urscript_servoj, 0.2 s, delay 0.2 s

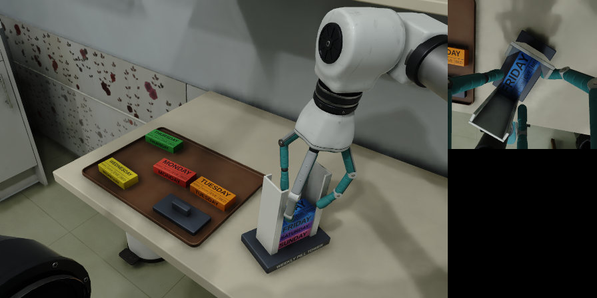R joints 140 61 -110 109 -70 88 -14, 516 -219 920, 6 11 -99, -50 -86 -12, 64, tips 0 -38 200, 33 19 200, -33 19 200. Torso joints 169. Camera 50 -319 1337, 72 39 -57, 50 -87 4
servoj([2.4390, 1.0646, -1.9246, 1.9070, -1.2132, 1.5412, -0.2383])
rq_move(162)
set_thumb([0.000, -0.038, 0.200])
set_index([0.033, 0.019, 0.200])
set_middle([-0.033, 0.019, 0.200])
set_torso([0.169])

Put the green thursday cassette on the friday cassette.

servoj([2.5543, 1.0058, -1.8702, 1.8476, -1.1417, 1.6169, -0.1731])
rq_move(156)
set_thumb([0.000, -0.041, 0.200])
set_index([0.035, 0.020, 0.200])
set_middle([-0.035, 0.020, 0.200])
